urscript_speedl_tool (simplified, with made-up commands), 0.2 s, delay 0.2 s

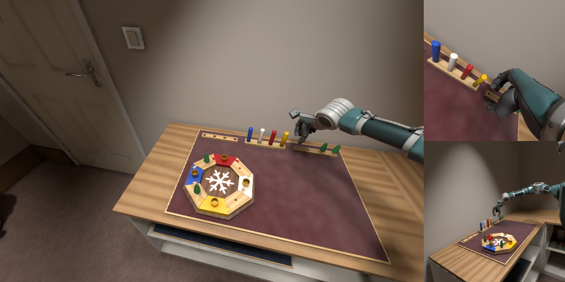R 365 473 508, 1 100 2, 21 -2 98, 33, tips 15 23 124, 23 71 125, 6 71 125, -10 40 66, -21 39 59. Base. Camera 612, 0 70 72, 100 0 0

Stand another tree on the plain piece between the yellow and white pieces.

speedl(in_tool([-0.225, 0.082, 0.044, 0.06, 0.00, 0.00]), a=5)
rq_move(166)
set_thumb([0.000, 0.000, 0.000])
set_index([0.000, 0.000, 0.000])
set_middle([0.000, 0.000, 0.000])
set_ring([0.000, 0.000, 0.000])
set_little([0.000, 0.000, 0.000])
set_base([0.000, 0.000, 0.00])
